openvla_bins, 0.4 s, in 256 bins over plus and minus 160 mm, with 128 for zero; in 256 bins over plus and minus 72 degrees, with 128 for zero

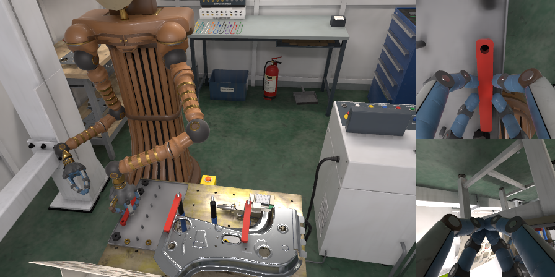R -700 298 1689, 54 83 -17, 70 -55 -45, 6, tips 0 -14 178, 11 -2 178, 1 11 178, -10 -1 179. L -406 363 1523, 6 79 62, -83 38 -40, 33, tips 0 27 178, 26 -2 178, 2 -25 178, -26 2 177. Base. Camera 1233, -5 -78 -62

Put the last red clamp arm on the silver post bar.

128 128 128 128 128 128 0 128 128 128 128 128 128 128 128 128 128 128 128 125 84 93 128 128 128 22 128 128 128 128 130 128 127 128 128 128 127 128 128 128 128
